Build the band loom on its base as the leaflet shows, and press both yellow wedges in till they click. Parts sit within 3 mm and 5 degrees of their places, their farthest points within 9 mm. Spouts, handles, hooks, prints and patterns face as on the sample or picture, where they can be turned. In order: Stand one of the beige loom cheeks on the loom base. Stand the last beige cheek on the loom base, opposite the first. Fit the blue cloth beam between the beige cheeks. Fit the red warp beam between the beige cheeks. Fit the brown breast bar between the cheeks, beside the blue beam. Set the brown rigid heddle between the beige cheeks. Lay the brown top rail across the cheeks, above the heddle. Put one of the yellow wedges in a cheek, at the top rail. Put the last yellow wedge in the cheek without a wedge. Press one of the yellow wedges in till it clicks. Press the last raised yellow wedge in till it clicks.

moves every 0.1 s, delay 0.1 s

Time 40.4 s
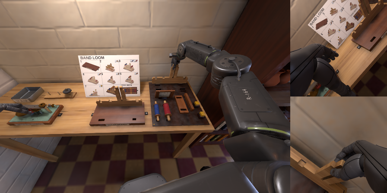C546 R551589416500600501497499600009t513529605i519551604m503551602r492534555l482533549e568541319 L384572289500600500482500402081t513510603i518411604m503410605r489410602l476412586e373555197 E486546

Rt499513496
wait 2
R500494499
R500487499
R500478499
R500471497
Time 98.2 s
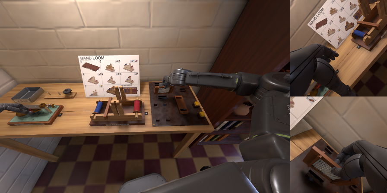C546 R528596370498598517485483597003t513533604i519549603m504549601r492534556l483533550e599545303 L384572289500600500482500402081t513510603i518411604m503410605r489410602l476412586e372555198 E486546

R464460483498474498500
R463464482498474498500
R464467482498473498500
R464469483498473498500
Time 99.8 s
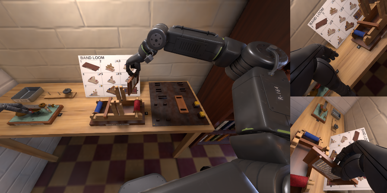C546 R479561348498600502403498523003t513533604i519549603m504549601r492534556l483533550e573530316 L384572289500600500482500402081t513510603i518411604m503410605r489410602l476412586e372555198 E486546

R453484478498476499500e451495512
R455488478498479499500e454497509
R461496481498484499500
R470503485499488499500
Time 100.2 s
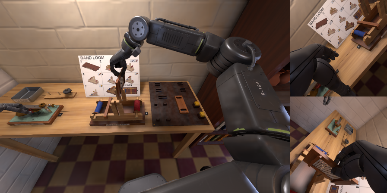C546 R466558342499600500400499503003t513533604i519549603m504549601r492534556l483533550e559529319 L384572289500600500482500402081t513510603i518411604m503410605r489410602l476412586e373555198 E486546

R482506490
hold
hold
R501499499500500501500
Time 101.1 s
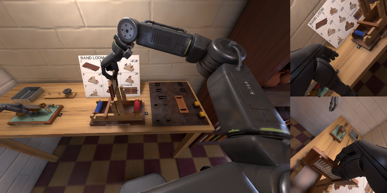C546 R461560340500600499400500497003t513533604i519549603m504549601r492534556l483533550e554530320 L384572289500600500482500402081t513510603i518411604m503410605r489410602l476412586e373555198 E486546

R500501499500500494500
R499501498500500493500
R500502498
R500503499
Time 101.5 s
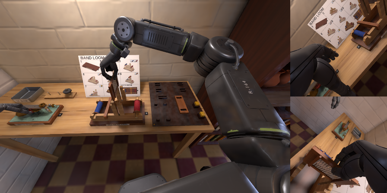C546 R461560340507600499400507497003t513533604i519549603m504549601r492534556l483533550e551528320 L384572289500600500482500402081t513510603i518411604m503410605r489410602l476412586e373555198 E486546

R501504499
R502505499
R502506499
R502506499
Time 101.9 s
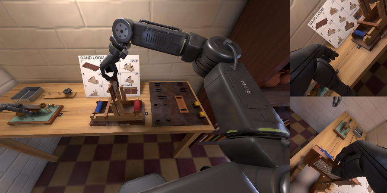C546 R461562340508600499400508497003t513533604i519549603m504549601r492534556l483533550e550529320 L384572289500600500482500402081t513510603i518411604m503410605r489410602l476412586e373555198 E486546

R501506500500500500500
R501506499
R501505499
hold
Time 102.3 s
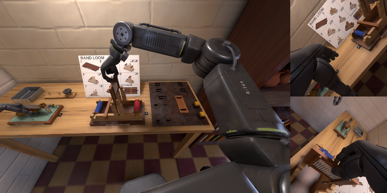C546 R461564340508600499400508497003t513533604i519549603m504549601r492534556l483533550e550530320 L384572289500600500482500402081t513510603i518411604m503410605r489410602l476412586e373555198 E486546

hold
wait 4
R502499499
hold
hold
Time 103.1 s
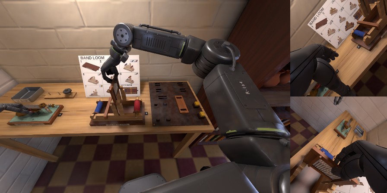C546 R461565340508600499400508497003t513533604i519549603m504549601r492534556l483533550e551530320 L384572289500600500482500402081t513510603i518411604m503410605r489410602l476412586e373555197 E486546

R502508499
R502517499499500501500
R502528499e502512503
R502535499
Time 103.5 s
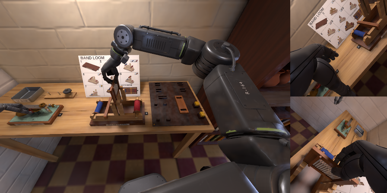C546 R461569340507600498400507497003t513533604i519549603m504549601r492534556l483533550e551532321 L384572289500600500482500402081t513510603i518411604m503410605r489410602l476412586e373555198 E486546

R502540500
R502543499
R501542499
R501541499
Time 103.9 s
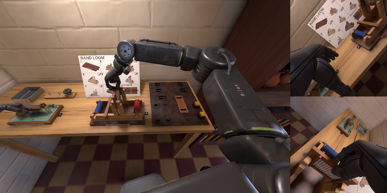C546 R461580340507600498400507497003t513533604i519549603m504549601r492534556l483533550e552538322 L384572289500600500482500402081t513510603i518411604m503410605r489410602l476412586e373555198 E486546

R501536499
R501529499e500512501
R502518499
hold
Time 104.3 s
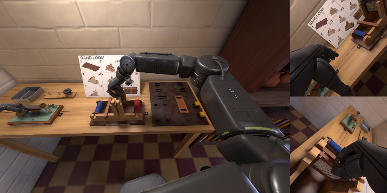C546 R461592340507600498400507497003t513533604i519549603m504549601r492534556l483533550e552543322 L384572289500600500482500402081t513510603i518411604m503410605r489410602l476412586e373555197 E486546

R501503499
hold
hold
hold
Rt500508498i500496499m500497499
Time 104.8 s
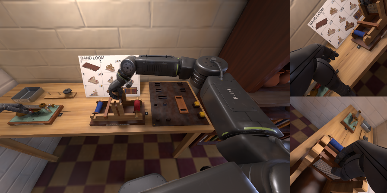C546 R461592340507600498400507497003t513532604i519548602m504549601r492534556l483533550e552543322 L384572289500600500482500402081t513510603i518411604m503410605r489410602l476412586e373555198 E486546

Rt500503499i500499499m500499499
R502500500t500499500i500501500m500501500
Ri500502500
Rt500499500m500502501
Rm500501500
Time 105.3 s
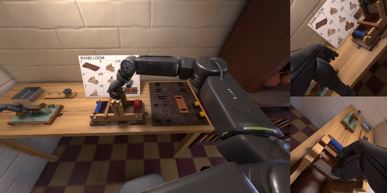C546 R461593340507600498400507497007t513530604i519550602m504550601r492534556l483533550e552543322 L384572289500600500482500402081t513510603i518411604m503410605r489410602l476412586e373555198 E486546

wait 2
R501499499m500498500
Rm500497500
Rm500497500
Ri500499500
Ri500497500m500497499
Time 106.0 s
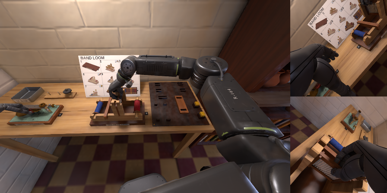C546 R461592340507600498400507497007t513530604i519550602m504549601r492534556l483533550e552543322 L384572289500600500482500402081t513510603i518411604m503410605r489410602l476412586e373555197 E486546

Ri500496500
Rm500497499
R502497499m500498499
R502487499t500490500i500507501m500506501
R504476499t500480499i500518502m501517503
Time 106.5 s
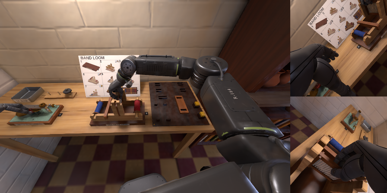C546 R461591340507600498400507497014t513525604i519552604m504551602r492534556l483533550e553543322 L384572289500600500482500402081t513510603i518411604m503410605r489410602l476412586e373555197 E486546

R511471501t500477499i500525501m501525503
R521472502t500479500i500523501m501524502
R536480505t500486500i501515500m500516501
R549488508e541496493
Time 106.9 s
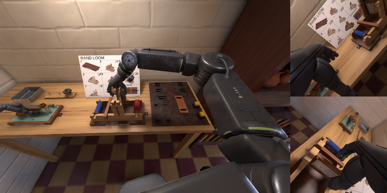C546 R466584341507600498400507497062t513502604i519577605m505577605r492534556l483533550e557539322 L384572289500600500482500402081t513510603i518411604m503410605r489410602l476412586e373555198 E486546

R561496511501500501500
R568502512m500501500
R572507512500500501500
R573511512500500501500
